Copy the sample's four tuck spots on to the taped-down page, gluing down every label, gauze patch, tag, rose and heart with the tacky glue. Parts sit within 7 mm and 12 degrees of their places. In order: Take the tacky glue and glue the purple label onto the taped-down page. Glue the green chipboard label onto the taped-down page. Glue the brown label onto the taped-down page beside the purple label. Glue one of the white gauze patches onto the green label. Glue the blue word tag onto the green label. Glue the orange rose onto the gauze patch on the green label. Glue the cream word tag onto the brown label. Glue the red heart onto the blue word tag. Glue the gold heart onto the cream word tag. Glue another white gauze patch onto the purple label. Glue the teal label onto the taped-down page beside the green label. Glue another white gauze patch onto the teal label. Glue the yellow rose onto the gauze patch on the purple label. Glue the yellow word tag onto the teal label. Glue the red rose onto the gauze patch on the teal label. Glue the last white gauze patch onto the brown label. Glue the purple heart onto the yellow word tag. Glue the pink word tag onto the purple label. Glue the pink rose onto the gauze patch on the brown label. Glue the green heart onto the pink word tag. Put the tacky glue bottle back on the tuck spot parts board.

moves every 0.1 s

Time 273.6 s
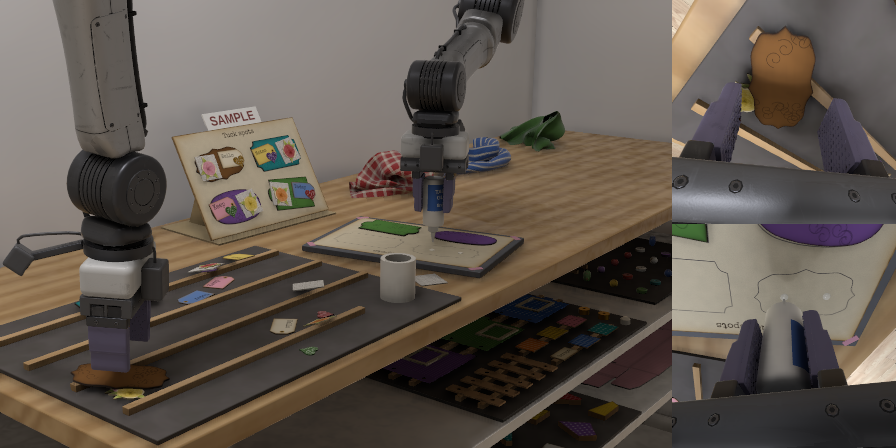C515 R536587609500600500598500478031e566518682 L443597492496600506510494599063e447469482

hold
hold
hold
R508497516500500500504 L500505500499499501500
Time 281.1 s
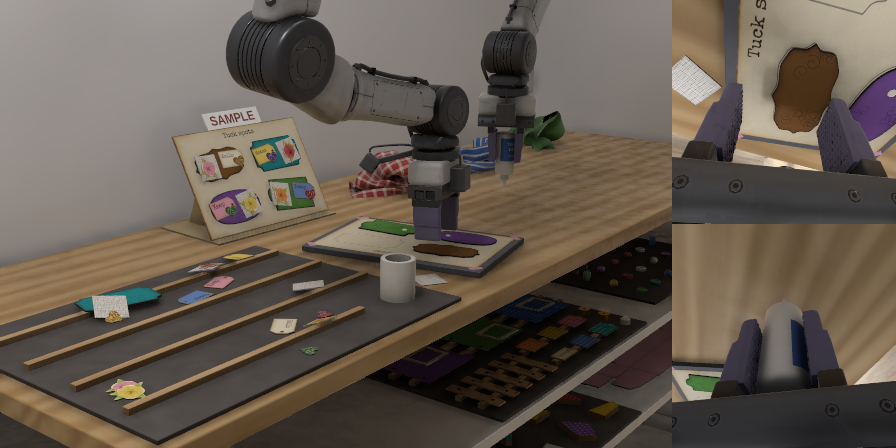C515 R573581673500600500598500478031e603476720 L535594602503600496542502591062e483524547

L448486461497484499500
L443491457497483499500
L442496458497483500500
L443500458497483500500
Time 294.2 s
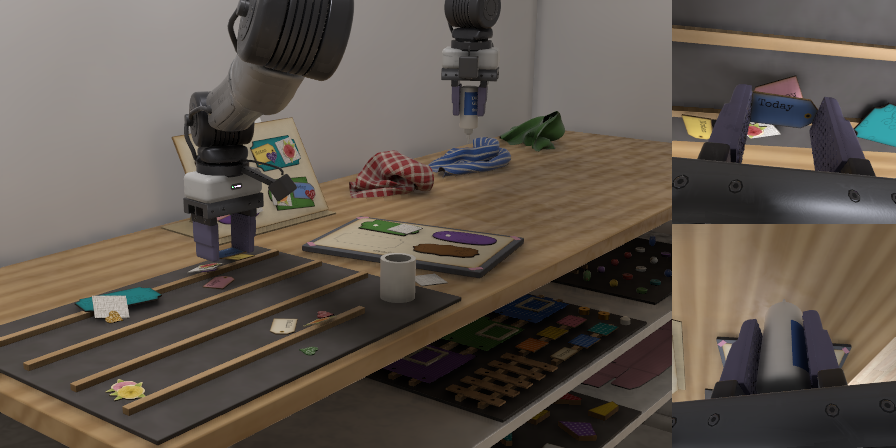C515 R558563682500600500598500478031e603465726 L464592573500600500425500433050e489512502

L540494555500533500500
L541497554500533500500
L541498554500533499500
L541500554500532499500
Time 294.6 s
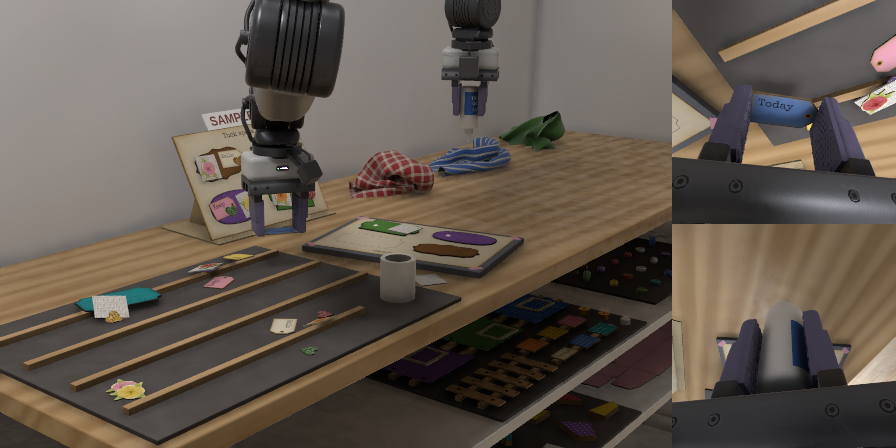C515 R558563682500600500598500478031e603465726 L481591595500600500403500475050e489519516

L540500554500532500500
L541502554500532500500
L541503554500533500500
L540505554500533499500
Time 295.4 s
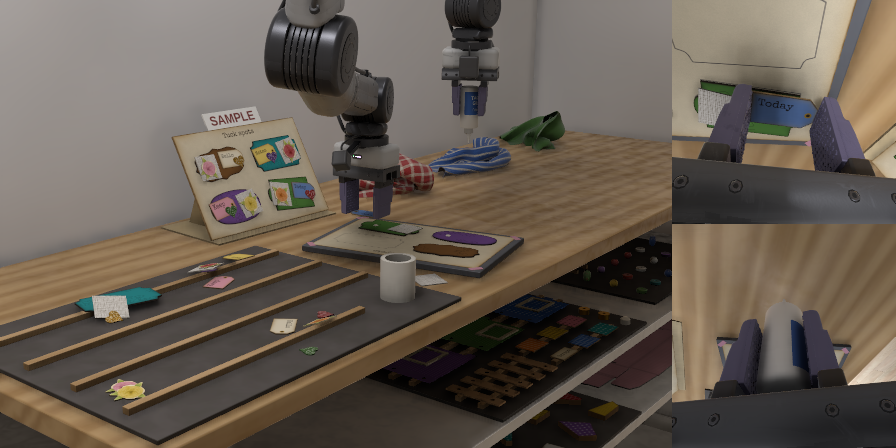C515 R558563682500600500598500478031e603465726 L513597638499600499420500560050e492525561

L515514521501515499500
L506513507500507499500
L501510502
L500507500
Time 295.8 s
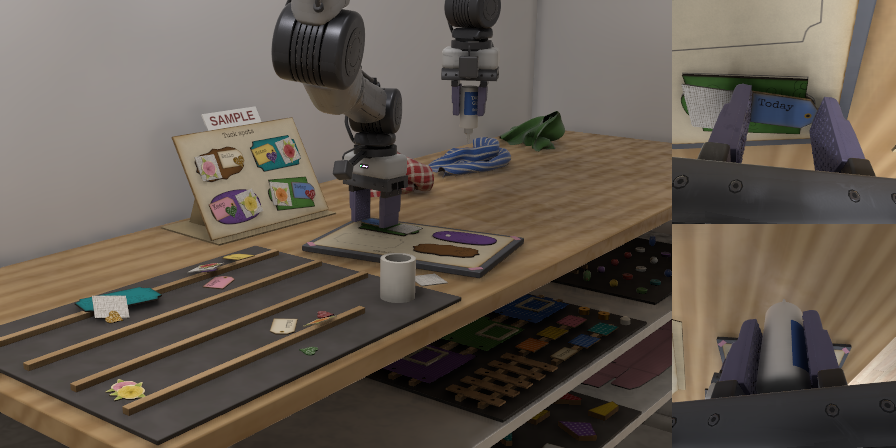C515 R558563682500600500598500478031e603465726 L515602642500600499426500568050e494523569

L500504499501500500500
L500502500
hold
hold
L500500500500500500500
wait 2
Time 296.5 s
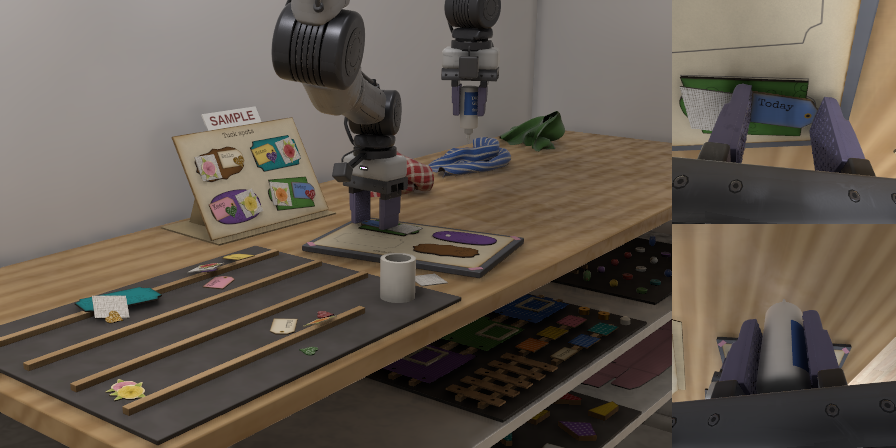C515 R558563682500600500598500478031e603465726 L515602642500600500427500568050e494523569

hold
L500500500500500500507
hold
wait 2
R500500499
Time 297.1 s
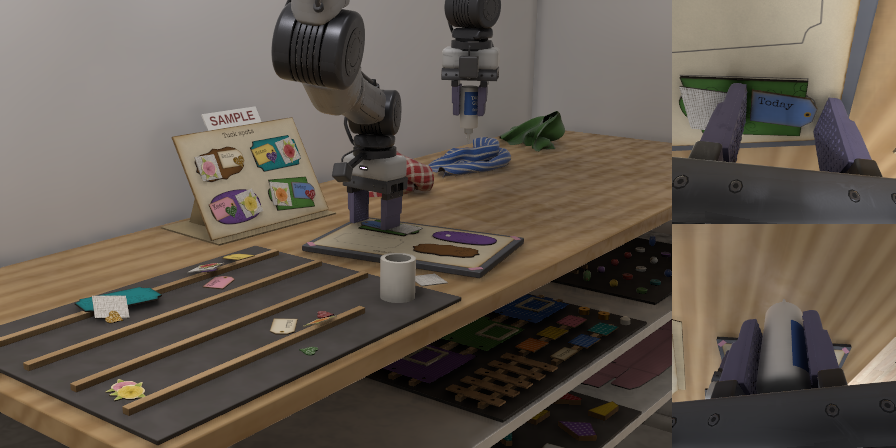C515 R558563682500600500598500478031e603465726 L515602642501600500427501568056e494523570

R495500492 L501496500
R488501482 L500491499
R477503466 L498485492500503500500
R468506453 L496482482499508499500
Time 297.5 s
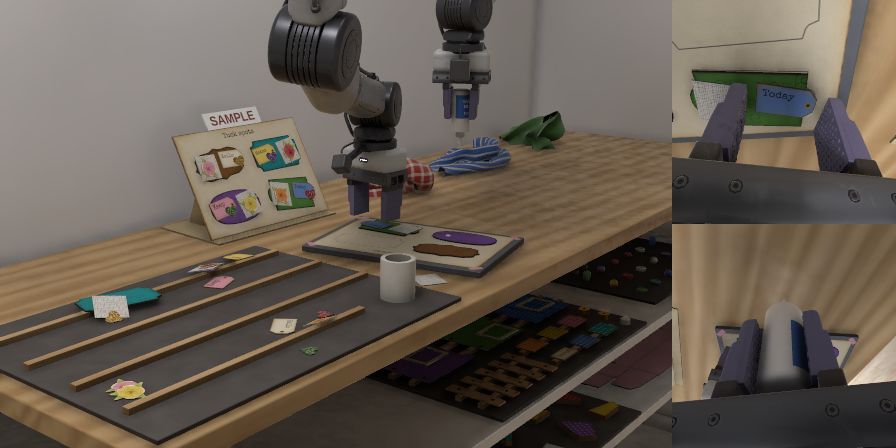C515 R552564673500600500598500478031e599471725 L515597640501600500429501570057e493524567

R464509444 L493482463497516497500
R463512443 L488483445496522495500
R464517445e452550472 L485486432497526494500
R465522446 L486490428497527493500
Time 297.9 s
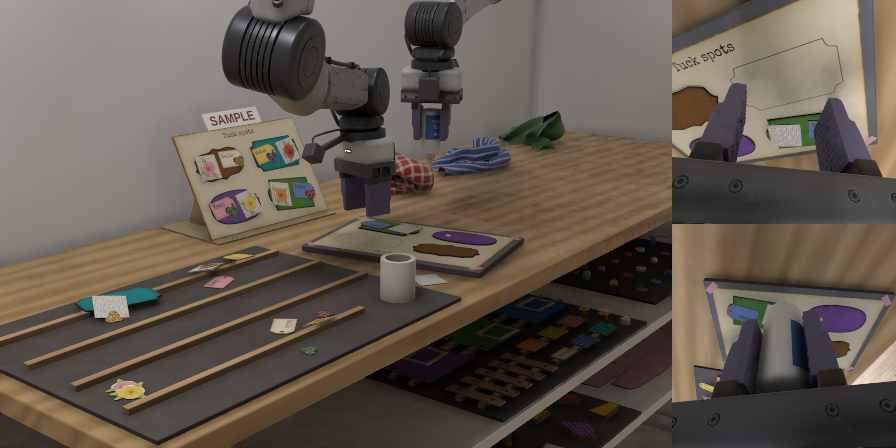C515 R537570650500600500598500478031e581492716 L511591617506600495454507588057e481524549

R469530453 L486493428497527493500
R474537460 L486495429498527492500
R482536474 L486497429499527492500
R492529486 L485498429499526492500
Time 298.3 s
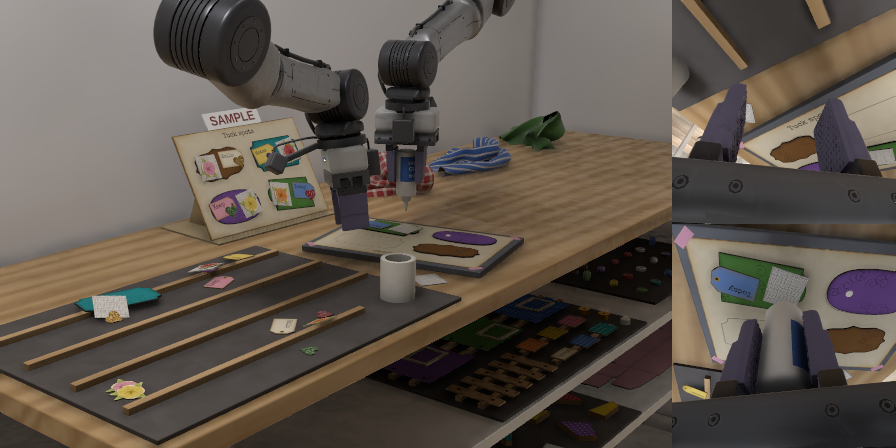C515 R527583635500600500598500478031e567507701 L505589588513598489491512599057e466516528

R499521497 L487499430499526491500
R501516500 L486500430499526490500
R500510501 L485501429500525490500
R500504501 L485502429501525490500
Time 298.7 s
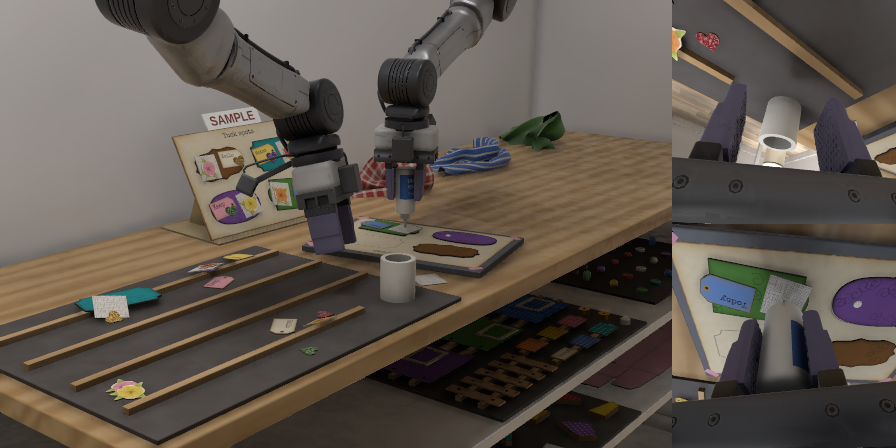C515 R527589635500600500598500478031e567509698 L499589560521596482528511595057e454503510

R500496501 L487505431502525490500
R500490501 L487507434502524490500
R505485505 L490509449502519492500
R511484509 L493510466501513494500
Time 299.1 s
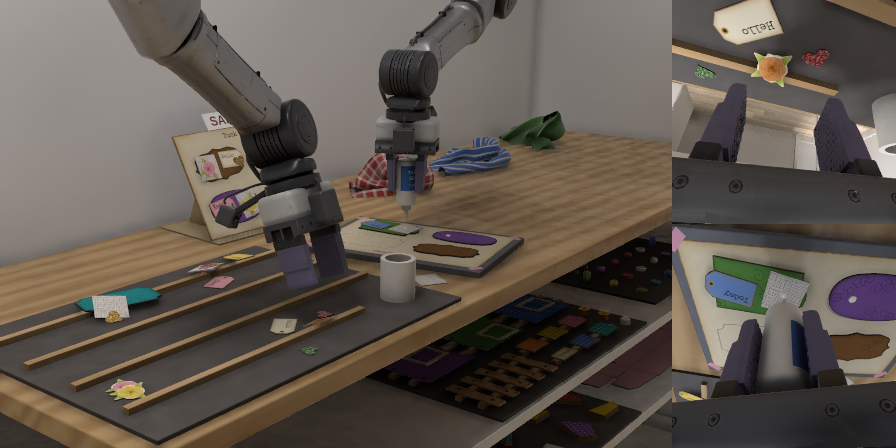C515 R528585636500600500598500478031e568508700 L494592535527594478557503582057e448491499

R511488509 L497508485501507497500
hold
hold
hold
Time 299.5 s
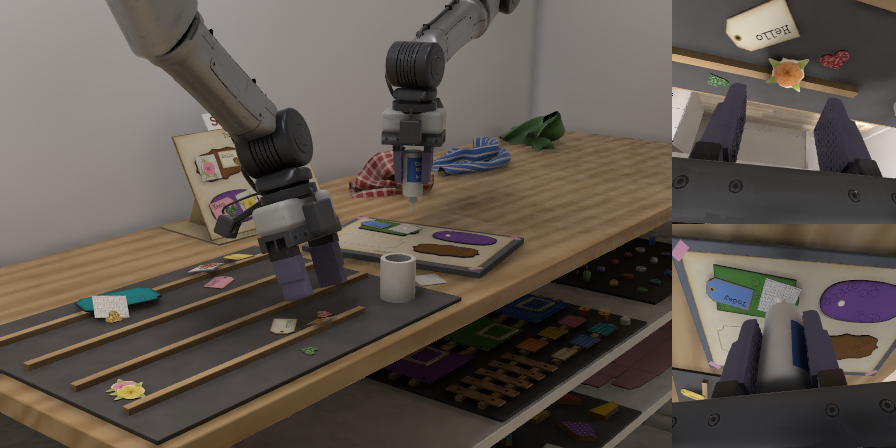C515 R530583638500600500598500478031e570506702 L494593533528593477560502580057e448490499

R519495516500500500504 L501503499500500500494
R539491532e532474526 L502507498
R552491542 L504509499
R550494541 L504510499500500500494
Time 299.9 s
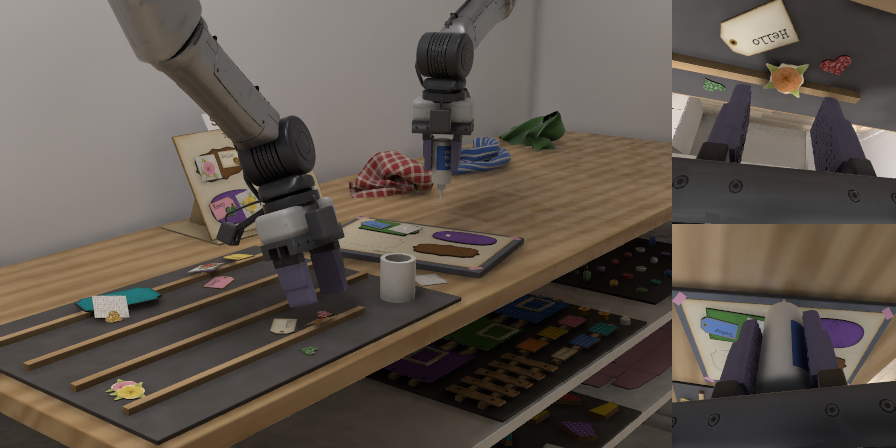C515 R545580650500600500598500478031e581498711 L495596533528593477560502580048e448491499

R548497539 L503514495500500500494
R549498540 L506518495500500500494
R548501540 L505515497
R544503536 L503508498
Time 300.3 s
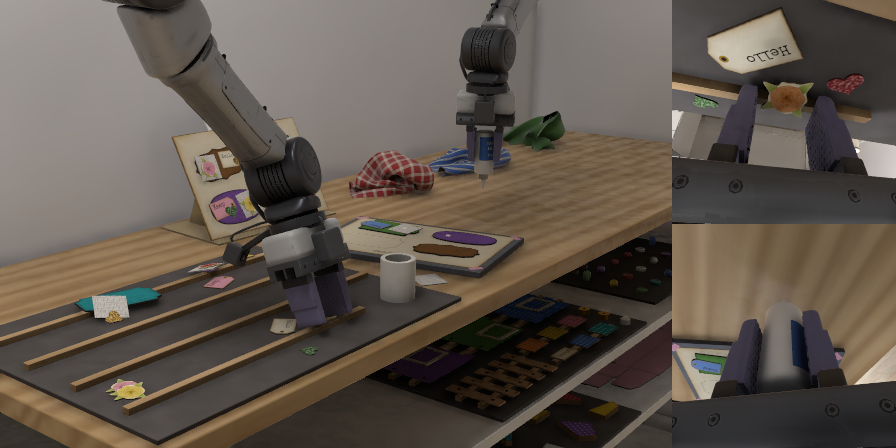C515 R565580666500600500598500478031e598483718 L497602531528593477560502580042e451495501

R528502522 L500503498
R511500508
R500500500
hold
hold
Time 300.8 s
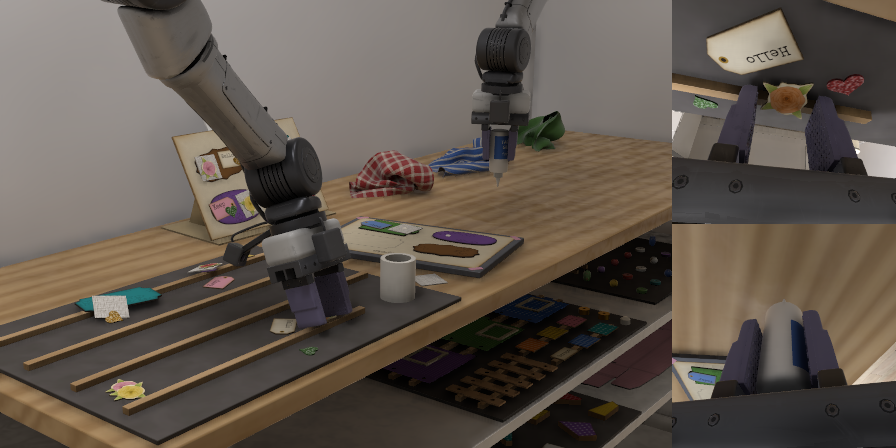C515 R570580670500600500598500478031e603478719 L497602531528593477560502580042e451495501

hold
R506503505500500500507 L500502498500500500497
R511505509
R511504508
L500502499500500500497
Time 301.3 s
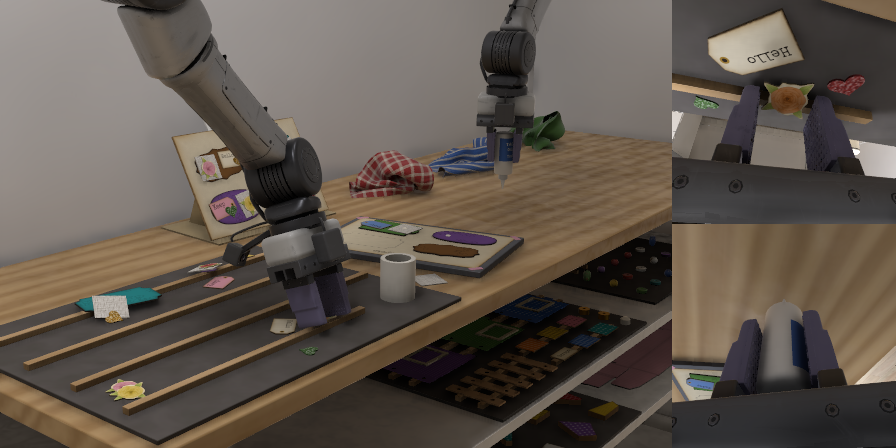C515 R573582673500600500598500478031e604476720 L496602531527593477560502580039e451495501

R501500500
L501502499499500500497
hold
L501502499500500500497
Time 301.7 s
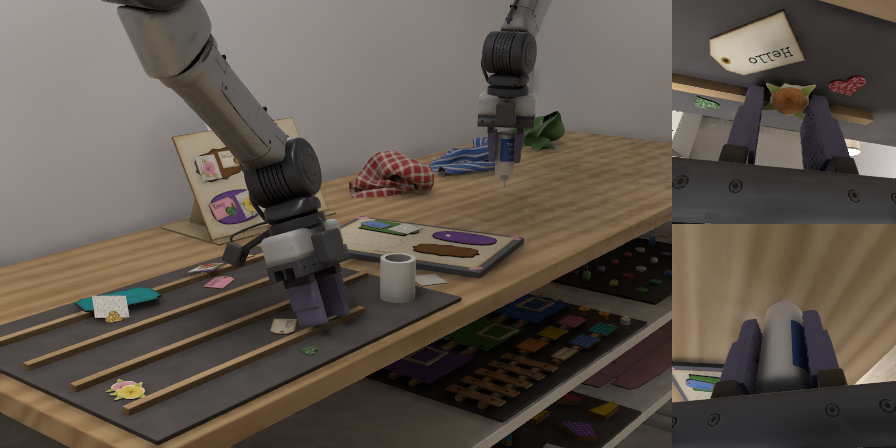C515 R573582673500600500598500478031e604476720 L496602531527593477560502580033e451495501

hold
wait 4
L501501499
L501497499
L501492499
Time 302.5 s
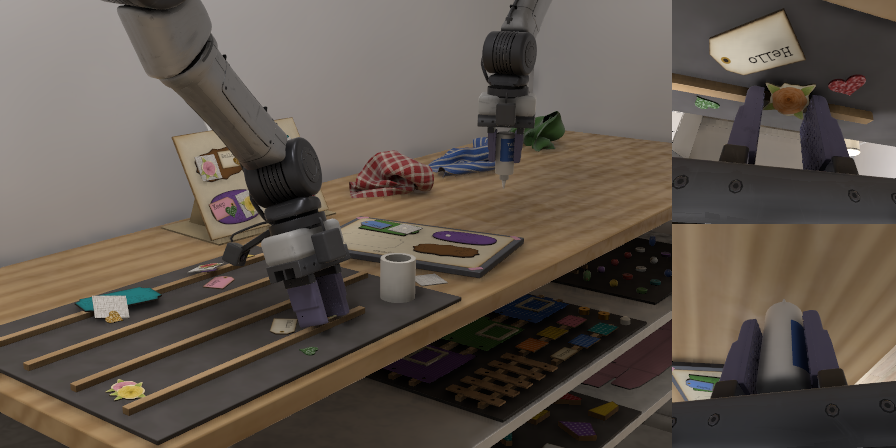C515 R573582673500600500598500478031e604476720 L497602531527593477560502580033e451495501

L500484500
L499481501
L499486500
L500495500
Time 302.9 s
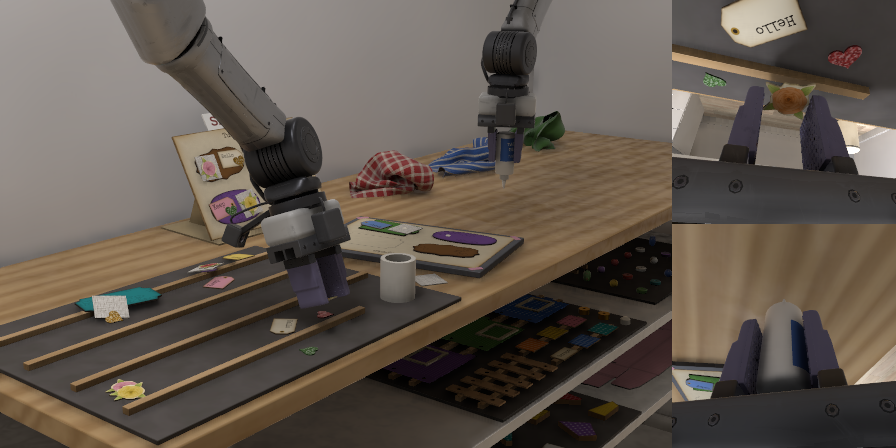C515 R573582673500600500598500478031e604476720 L496595531527593477560502580033e449491498

hold
hold
L502492507498492502500
L505484517496482505500
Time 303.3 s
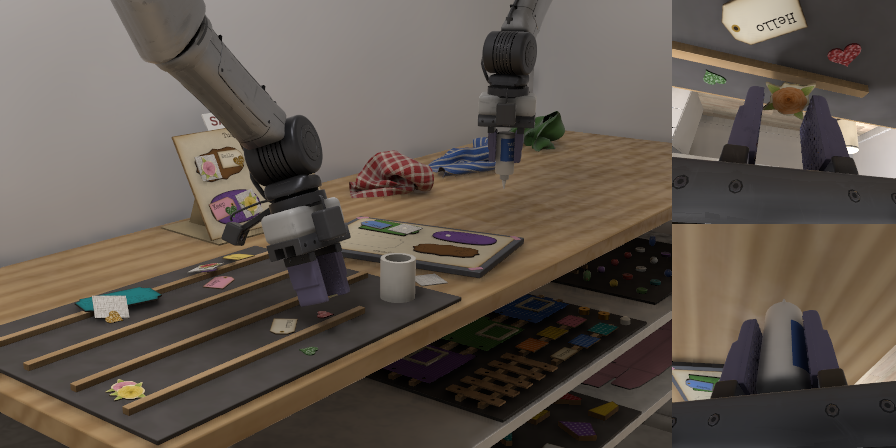C515 R573582673500600500598500478031e604476720 L497594532527593477557503582033e450491498

L510481536494470510500
L515484551493460513500
L518488562493455514500
L518492563493453513500
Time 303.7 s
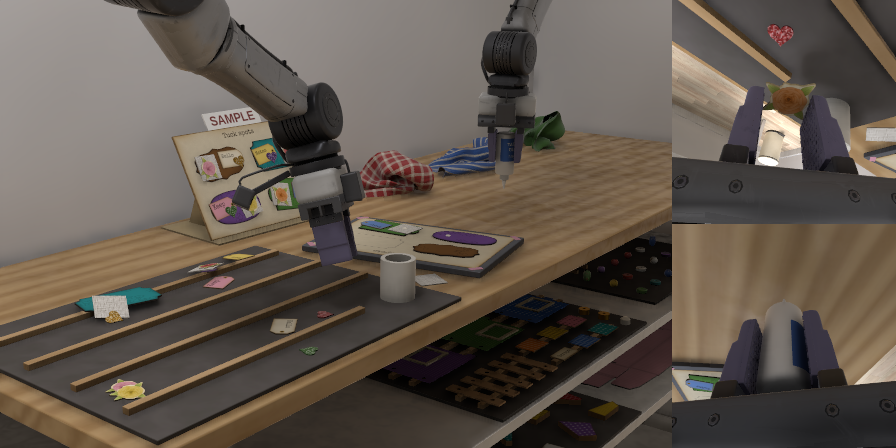C515 R573582673500600500598500478031e604476720 L502587550523596482508517598033e456498500

L517495563493452513500
L517497563494452513500
L518499563495452512500
L518500563496452511500
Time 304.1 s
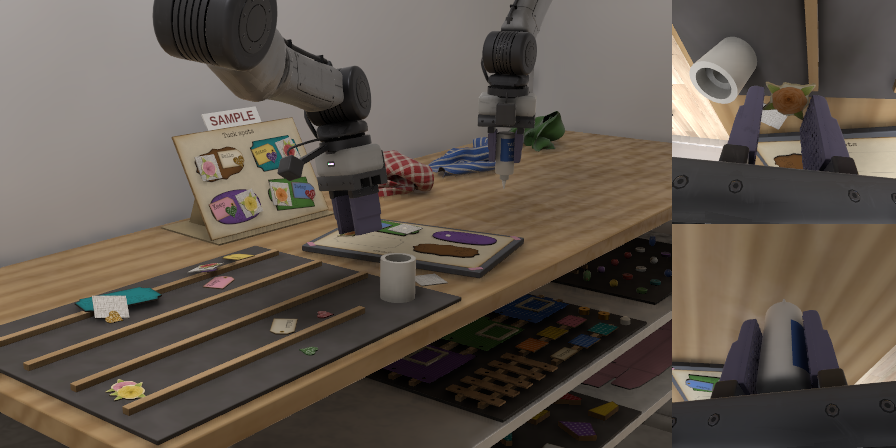C515 R573582673500600500598500478031e604476720 L509586576516598486442521579033e471512512

L518501563497452510500
L518503563498452510500
L518505563499451509500
L517506563499451509500
